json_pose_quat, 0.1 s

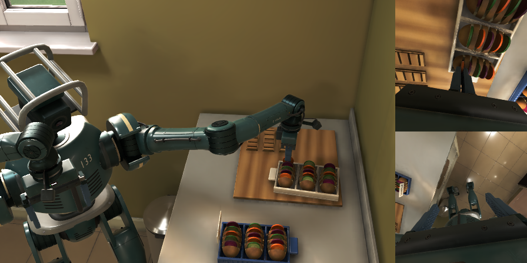R 348 -57 377, 0 0 -100, 0 -100 0, 110. L 245 706 87, 3 -4 -100, 70 -71 5, 4. Base. Camera 1137 -95 1136, -70 36 -62, 50 86 -7
{"right": {"position": [0.348, -0.057, 0.377], "rotation": [0.001, -1.000, 0.000, 0.000], "gripper": 0.110}, "left": {"position": [0.245, 0.706, 0.087], "rotation": [0.025, 0.924, 0.380, 0.006], "gripper": 0.004}, "base": [0.000, 0.000, 0.000]}

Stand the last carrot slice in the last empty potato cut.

{"left": {"position": [0.245, 0.705, 0.081], "rotation": [0.011, 0.925, 0.381, 0.003]}}
